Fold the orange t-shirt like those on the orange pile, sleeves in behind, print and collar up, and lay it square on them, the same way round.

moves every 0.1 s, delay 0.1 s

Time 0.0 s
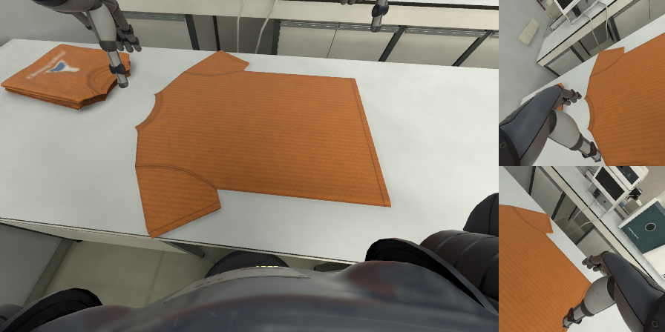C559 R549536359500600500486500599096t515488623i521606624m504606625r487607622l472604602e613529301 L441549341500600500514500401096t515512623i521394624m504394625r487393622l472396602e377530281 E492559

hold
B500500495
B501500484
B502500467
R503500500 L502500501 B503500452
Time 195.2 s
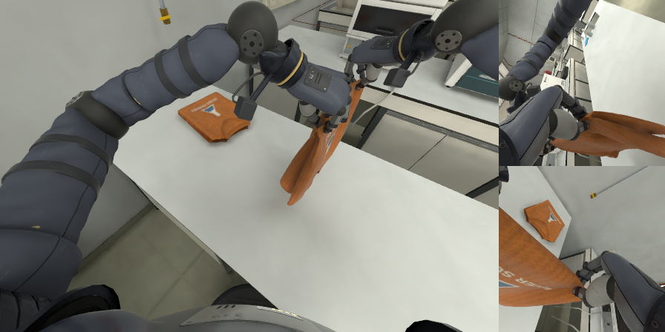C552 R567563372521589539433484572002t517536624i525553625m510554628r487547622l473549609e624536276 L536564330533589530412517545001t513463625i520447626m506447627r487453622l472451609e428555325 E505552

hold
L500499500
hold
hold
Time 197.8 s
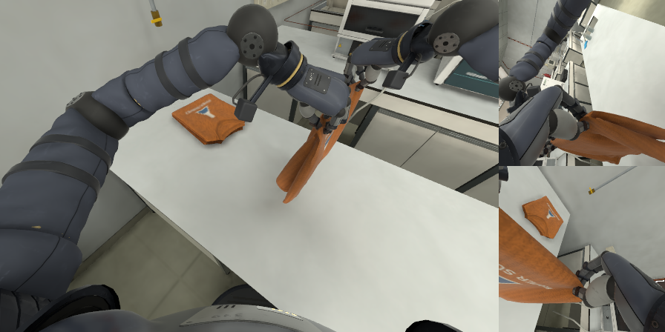C552 R567564372521589539433485572002t517536624i525553625m510554628r487547622l473549609e624536276 L536564330533589530412517545001t513463625i520447626m506447627r487453622l472451609e428555324 E505552

R501500499 L501499499 B498500462
B498500456
R501499499 B498500451
B497500447
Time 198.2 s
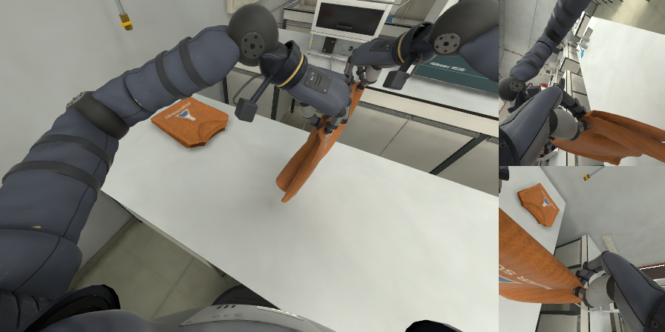C552 R567564372521589539433485572002t516536624i525553625m510554628r487547622l473549609e624536276 L537564330533589530412517545001t513463625i520447626m506447627r487453622l472451609e428555324 E505552

B497500442
B497500437
B497500433
B497500430
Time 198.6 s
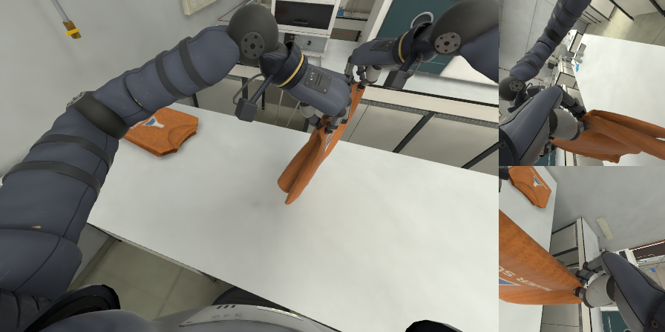C552 R568564372521589539433485572002t516536624i525553624m510554628r487547622l473549609e624536275 L537564330533589530412517545001t513463625i520446626m506447627r487453622l472451609e428555324 E505552

R501500499 B497500427
B496500424
B496500421
L500499498 B496500419
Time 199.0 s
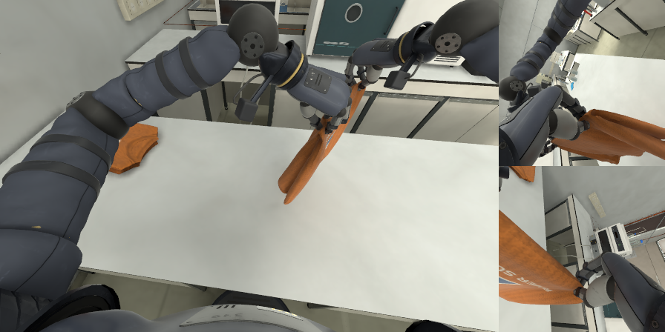C552 R568564372521589539433485572002t515536624i525553624m510554628r487547622l473549609e626536271 L537564330533589530412517545001t514463625i520446626m506447627r487453622l472451609e431555326 E505552

R500498498500501500500m495483491 B496500417
Rt506536482 L500500499 B496500415
B496500414
Rt506536482 B496500413
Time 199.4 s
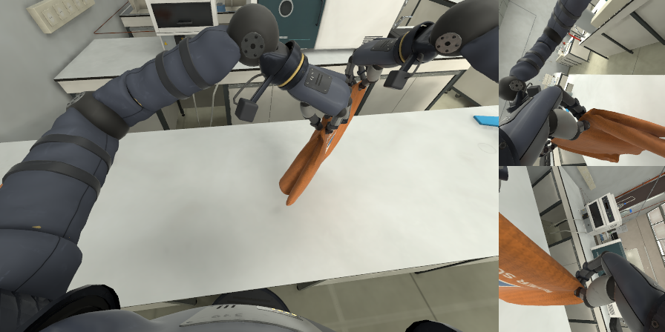C552 R568564372521590539433484573002t514536624i525552624m510555628r487547622l473549609e624536275 L537564330533589530412517545001t514463625i520446626m506447627r487453622l472451609e428555324 E505552

L500499499 B496500413
B496500413
B496500414
B496500415
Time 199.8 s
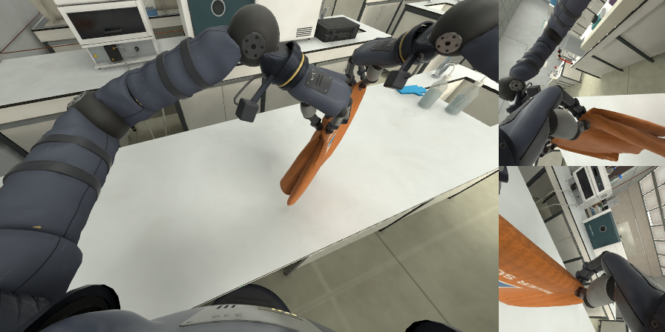C552 R568564372521590539433484573001t513537624i525552624m510555628r487547622l473549609e624536275 L537564330533589530412517545001t515463625i520446626m506447627r487453622l472451609e428555324 E505552

B496500416
B496500418
B496500420
B496500423
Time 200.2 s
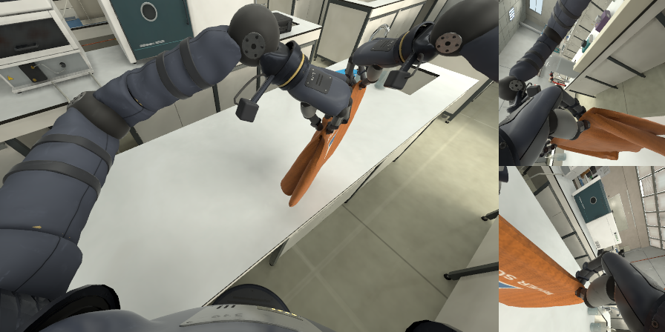C552 R568564372521590539433484573001t512537624i525552624m510555628r487547622l473549609e624536275 L537564330533589530412517545001t515462625i520445626m506447627r487453622l472451609e428555324 E505552

B496500426
B496500429
R499500500 B497500433
B497500437
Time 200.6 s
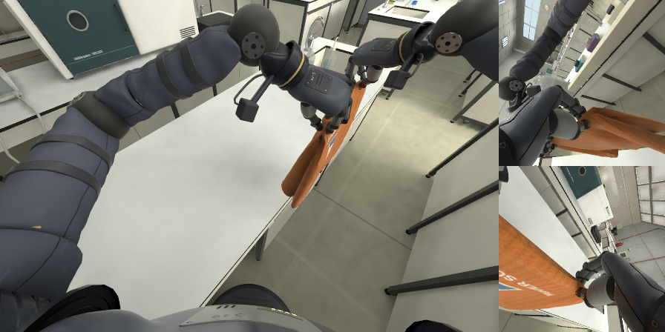C552 R568564372521590539433484573001t511538624i525552624m510555628r487547622l473549609e624536275 L537564330533589530412517545001t516462625i520445626m506447627r487453622l472451609e428555325 E505552

B497500442
R498499500 L498500500 B497500447
B498500452
L498499499 B498500456
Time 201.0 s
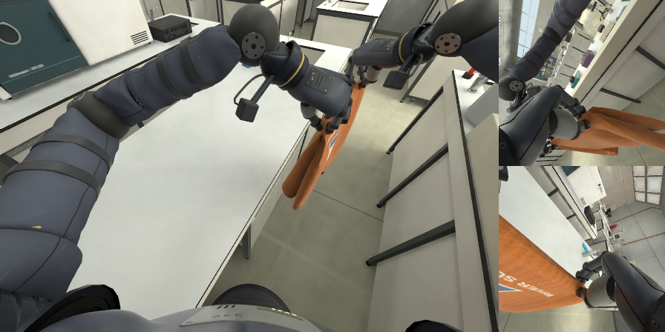C552 R568564372521590539433484573001t511538623i525551624m510555628r487547622l473549609e624536276 L537564330533589530412517545001t516462625i520445626m506447627r487453622l472451609e428555325 E505552

B498500461
B498500467
R499500500 B499500473
B499500479
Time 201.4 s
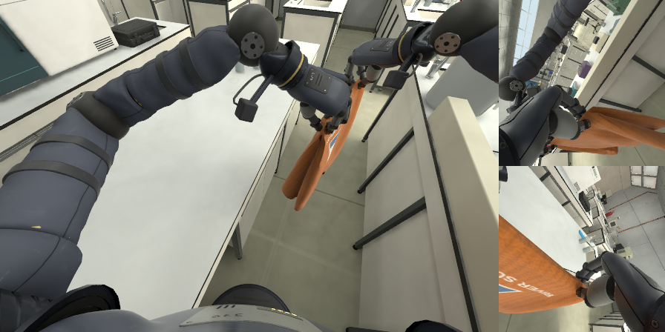C552 R567564372521590539433484573000t510538623i525551624m510556628r487547622l473549609e624536276 L537564330533589530412517545001t517462625i520444627m506447627r487453622l472451609e428555325 E505552

B499500485
R498499501500499500500 L498500501 B499500491
B499500496
B490500499
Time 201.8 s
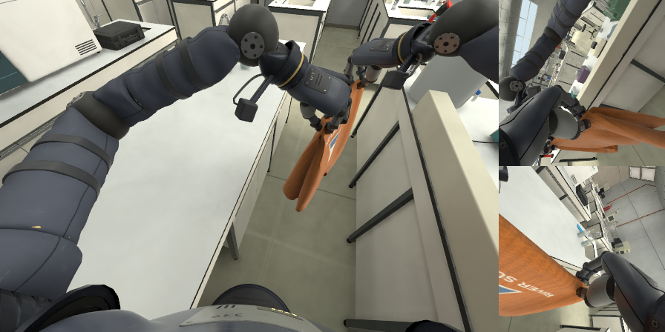C552 R567564372521590539433484572000t510538623i525551624m510556628r487547622l473549609e624536276 L536564330533589530412517545001t517462625i520444627m506447627r487453622l472451609e428555325 E505552

R499500500 B475500501
L498498495 B462500500
B457500498
B461500498
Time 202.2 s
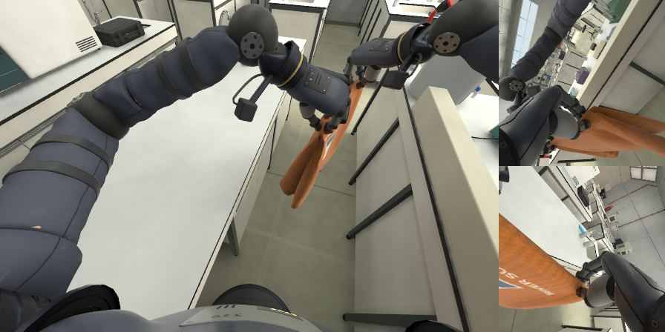C553 R567565372521590538432485572000t510538623i525551624m510556628r487547622l473549609e623536270 L536565329533590530412517545001t517462625i520444627m506447627r487453622l472451609e427555319 E505552

B474500499
hold
B499500500
B500500501
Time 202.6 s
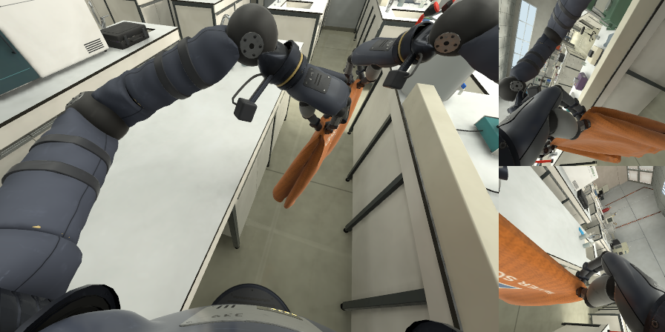C551 R567562373521589541432483572000t510538623i525551624m510556628r487547622l473549609e624537280 L536563330533589532412517545001t517462624i520444627m506447627r487453622l472451609e428555329 E505552

B498500502
B497500502
B495500501
B494500500
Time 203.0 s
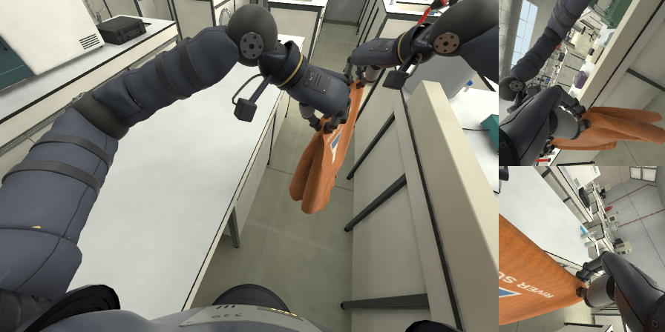C553 R567565372521590539432485572000t510538623i525551624m510556628r487547622l473549609e623536273 L536565329533590530412517545001t517462624i520444627m506447627r487453622l472451609e427555322 E505552

B494500500
B494500500
B493500500
B492500500
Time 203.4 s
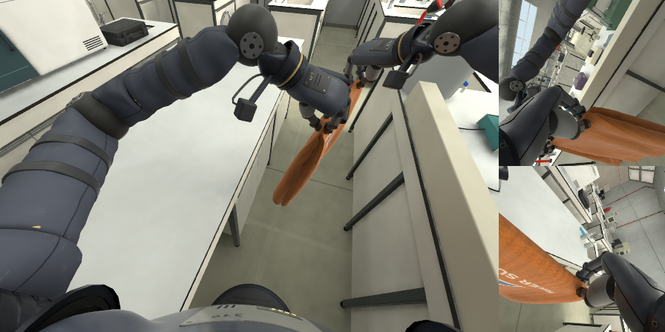C552 R567564372521590539433484572000t510538623i525551624m510556628r487547622l473549609e624536276 L536564330533589531412517545001t517462625i520444627m506447627r487453622l472451609e428555325 E505552

B491500500
B490500500
B490500500
B490500499
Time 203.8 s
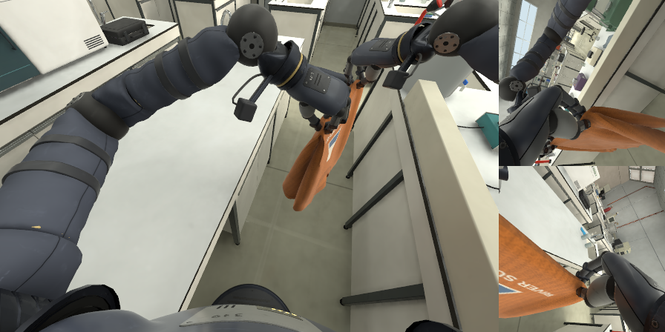C552 R567564372521589539432484572000t510538623i525551624m510556628r487547622l473549609e624536277 L536564330533589531412517545001t517461624i520444627m506447627r487453622l472451609e428555325 E505552

B490500499
B489500500
B489500500
B489500500
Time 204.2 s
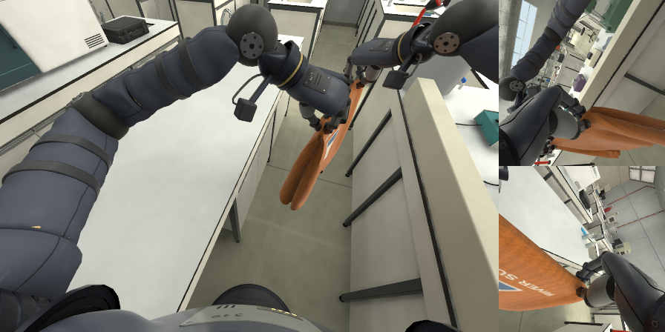C552 R567564372521590539432484572000t510538623i525551624m510556628r487547622l473549609e624536275 L536564330533589530412517545001t517462624i520444627m506447627r487453622l472451609e427555323 E505552

B489500500
B489500500
B490500500
B490500500
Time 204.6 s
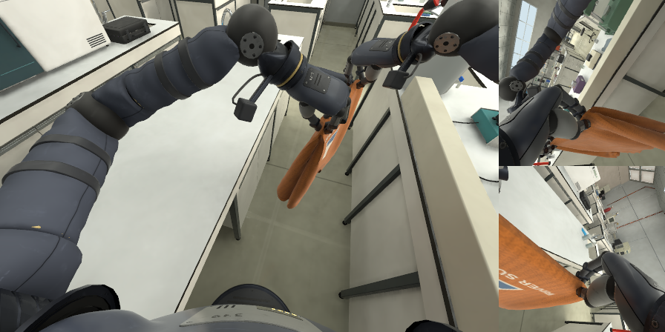C552 R567564372521590539432484572000t510538623i525551624m510556628r487547622l473549609e624536276 L536564330533589531412517545001t517462624i520444627m506447627r487453622l472451609e428555325 E505552

B490500500
B490500500
B491500500
B492500500
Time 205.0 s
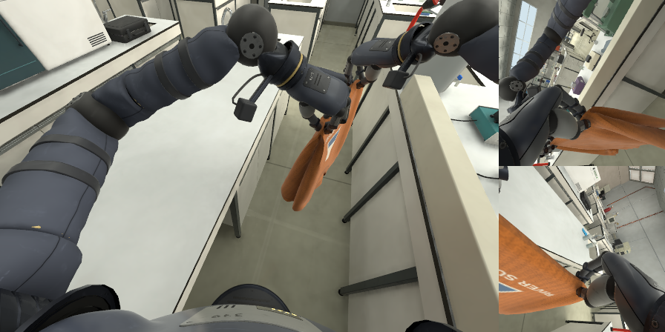C552 R567564372521590539432484572000t510538623i525551624m510556628r487547622l473549609e624536276 L536564330533589530412517545001t517462624i520444627m506447627r487453622l472451609e428555324 E505552

B493500500
B493500500
B493500500
B494500500
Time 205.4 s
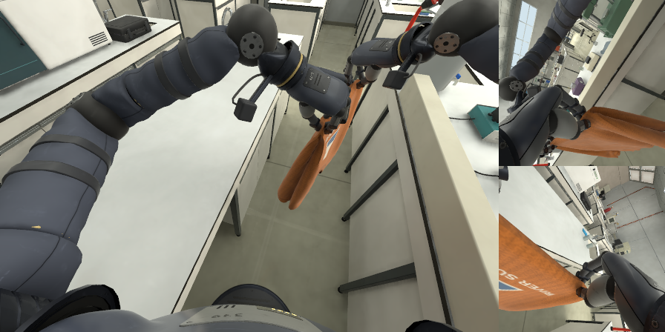C552 R567564372521590539432484572000t510538623i525551624m510556628r487547622l473549609e624536276 L536564330533589530412517545001t517462624i520444627m506447627r487453622l472451609e428555324 E505552

B496500500
B497500501
B497500501
hold
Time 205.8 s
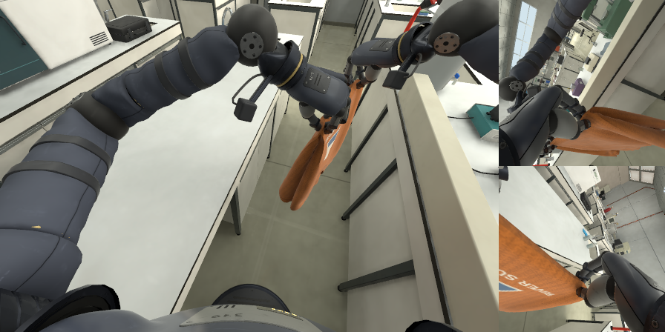C552 R567564372521589539432484572000t510538623i525551624m510556628r487547622l473549609e624536276 L536564330533589531412517545001t517462624i520444627m506447627r487453622l472451609e428555325 E505552

hold
hold
hold
hold
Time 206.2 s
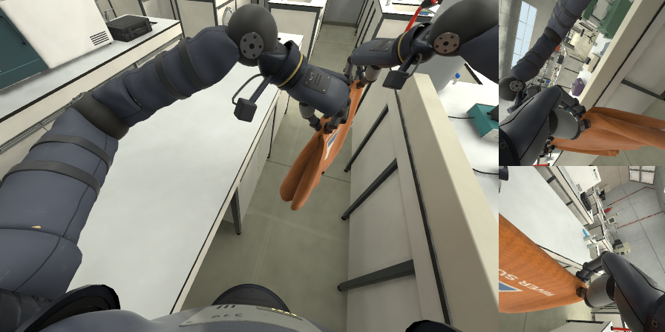C552 R567564372521590539432484572000t510538623i525551624m510556628r487547622l473549609e624536276 L536564330533589530412517545001t517462624i520444627m506447627r487453622l472451609e428555325 E505552

hold
hold
hold
hold
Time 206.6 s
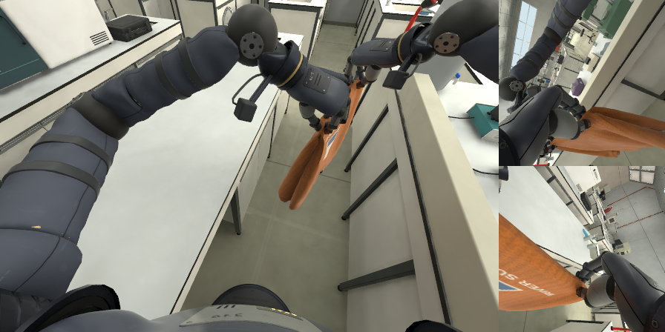C552 R567564372521590539432484572000t510538623i525551624m510556628r487547622l473549609e624536276 L536564330533589530412517545001t517462624i520444627m506447627r487453622l472451609e428555324 E505552

hold
hold
hold
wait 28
E512503
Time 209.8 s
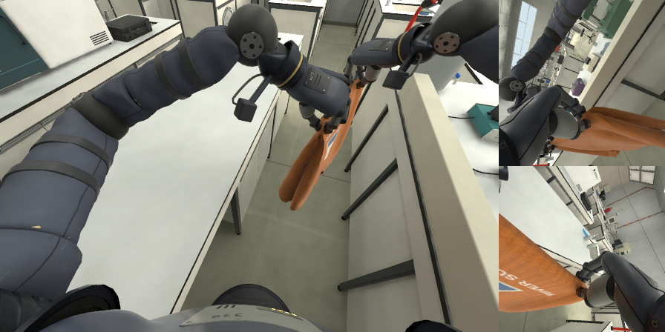C552 R567564372521590539432484572000t510538623i525551624m510556628r487547622l473549609e624536276 L536564330533589530412517545001t517462624i520444627m506447627r487453622l472451609e428555324 E505552

E536508
E568514
E599520
E626526
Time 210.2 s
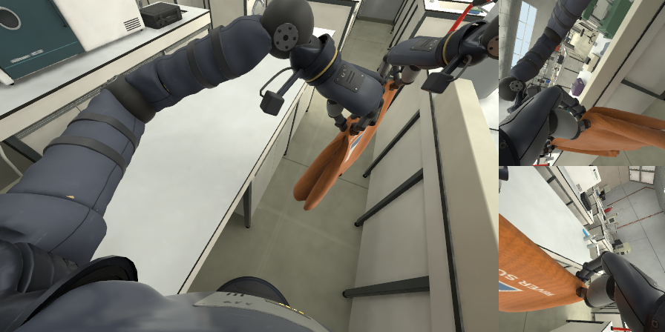C554 R590563359527590535446484583000t510538623i525551624m510556628r487547622l473549609e629536254 L552564322538589524421517560001t517462624i520444627m506447627r487453622l472451609e444554336 E515554

E645530
E656532
E656532
E646530
